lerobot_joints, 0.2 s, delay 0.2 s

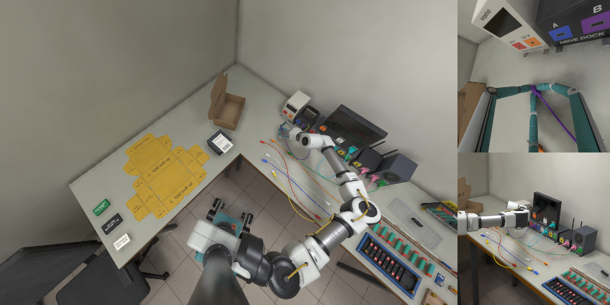R joints 96 42 -102 74 -76 31 -17, 808 -81 19, 53 48 -70, -52 -47 -72, 12, tips 0 -13 198, 14 6 198, -8 4 197. Torso joints 231. Base. Camera 166 16 928, 34 16 -93, 42 -91 -1
{"j1.pos": 95.8, "j2.pos": 41.6, "j3.pos": -101.6, "j4.pos": 74.4, "j5.pos": -76.4, "j6.pos": 31.4, "j7.pos": -17.3, "grip.pos": 7, "thumb_x.pos": 0.0, "thumb_y.pos": -13.3, "thumb_z.pos": 198.4, "index_x.pos": 13.5, "index_y.pos": 6.1, "index_z.pos": 198.1, "middle_x.pos": -8.0, "middle_y.pos": 4.0, "middle_z.pos": 197.0, "t1.pos": 231.4, "forward.pos": 0.0, "left.pos": 0.0, "turn_left.pos": 0.0}

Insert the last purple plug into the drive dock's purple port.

{"j1.pos": 97.1, "j2.pos": 41.4, "j3.pos": -102.6, "j4.pos": 76.3, "j5.pos": -78.3, "j6.pos": 31.1, "j7.pos": -13.9, "grip.pos": 18, "thumb_x.pos": 0.0, "thumb_y.pos": -21.4, "thumb_z.pos": 199.4, "index_x.pos": 20.0, "index_y.pos": 11.3, "index_z.pos": 199.1, "middle_x.pos": -18.7, "middle_y.pos": 10.5, "middle_z.pos": 198.9, "t1.pos": 231.4, "forward.pos": -0.1, "left.pos": 0.0, "turn_left.pos": 0.0}
